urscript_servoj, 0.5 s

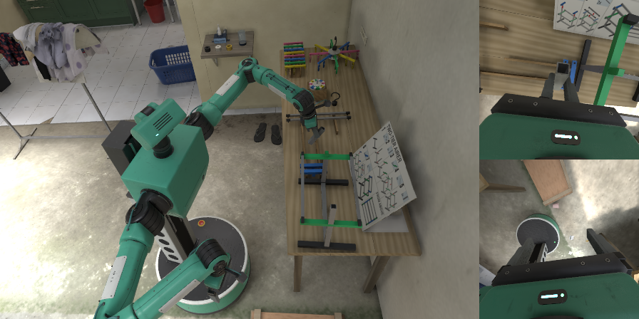R joints 110 77 -89 129 -74 103 -127, 405 -359 256, 0 0 -100, 0 -100 0, 110. L joints 119 70 -111 109 86 -80 51, 584 425 234, 33 6 -94, 22 -97 1, 19. Torso joints 581. Base. Camera 706 -694 1340, -29 60 -75, 94 31 -11
servoj([1.9179, 1.3491, -1.5583, 2.2461, -1.2872, 1.7933, -2.2117]) # right
rq_move(0) # right
servoj([2.0766, 1.2258, -1.9388, 1.9018, 1.5088, -1.3934, 0.8938]) # left
rq_move(210) # left
set_torso([0.581])
set_base([0.000, 0.000, 0.0000])

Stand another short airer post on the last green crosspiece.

servoj([2.1068, 1.2045, -1.8758, 2.1009, 1.1997, -1.3127, 1.1420]) # left
rq_move(254) # left
set_base([0.000, 0.000, -0.0003])
